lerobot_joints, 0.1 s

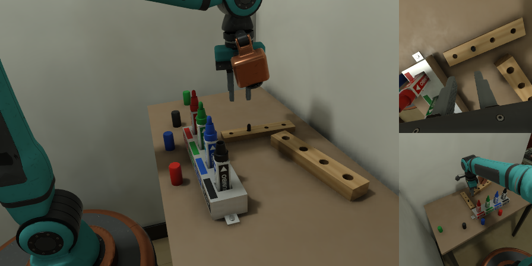R joints 10 -5 110 0 75 104, 586 -94 131, -1 -1 -100, 91 -40 0, 30. Camera 266 -667 402, 29 82 -49, 92 -38 -9
{"j1.pos": 9.9, "j2.pos": -5.1, "j3.pos": 110.3, "j4.pos": -0.4, "j5.pos": 75.0, "j6.pos": 104.0, "grip.pos": 27}

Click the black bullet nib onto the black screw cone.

{"j1.pos": 8.5, "j2.pos": -1.7, "j3.pos": 111.9, "j4.pos": -0.2, "j5.pos": 69.8, "j6.pos": 105.5, "grip.pos": 27}
